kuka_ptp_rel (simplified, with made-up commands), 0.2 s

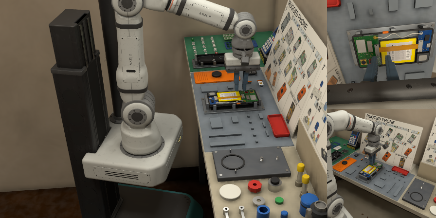R joints -14 -5 118 0 69 86, 402 85 63, -3 -1 -100, -95 -30 3, 15. Torso joints 246. Camera 583 -1363 930, -25 80 -55, 96 26 -6

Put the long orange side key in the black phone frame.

PTP_REL {A1 -6.08, A2 2.26, A3 -2.19, A4 0.35, A5 -0.87, A6 5.89}
